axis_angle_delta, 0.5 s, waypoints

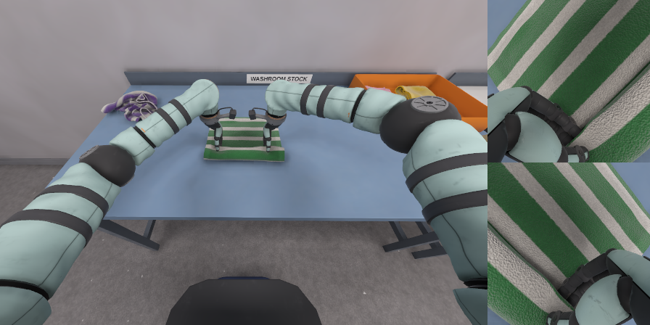R 598 -88 831, -54 0 -84, 84 0 -54, 13, tips 12 25 105, 18 51 106, 3 51 105. L 601 95 831, -55 1 -84, -84 1 55, 9, tips 12 -28 104, 18 -49 105, 3 -50 105. Base. Head 0 40. Camera 192 0 1279, 60 0 -80, 0 -100 0

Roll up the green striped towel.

right position: 0.0 -0.6 0.0; rotation: 0.00 0.03 -1.00 1.5; gripper: 1.1; thumb: 0.1 0.2 -0.1; index: 0.0 -0.1 0.0; middle: 0.0 -0.1 -0.1
left position: 0.5 -0.7 0.0; rotation: -0.33 -0.28 -0.90 1.4; gripper: 0.7; thumb: 0.0 -0.1 0.0; index: 0.0 0.1 0.0; middle: 0.0 0.0 0.0
base: 0.0 0.0 0.0
